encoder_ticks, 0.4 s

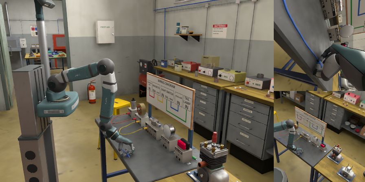R joints 18 65 124 -56 -44, 483 -150 780, 14 -49 -86, 96 27 0, 3, tips 17 33 106, 18 61 107, 7 43 74. Torso joints 728. Base. Camera 479 -1338 1521, 5 96 -27, 100 -5 0
2252,2784,3464,1414,1544,3,17,33,106,18,61,107,7,43,74,728,0,0,2048

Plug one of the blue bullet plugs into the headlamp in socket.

2252,2776,3472,1415,1544,0,19,41,102,20,50,103,7,43,72,728,0,0,2048
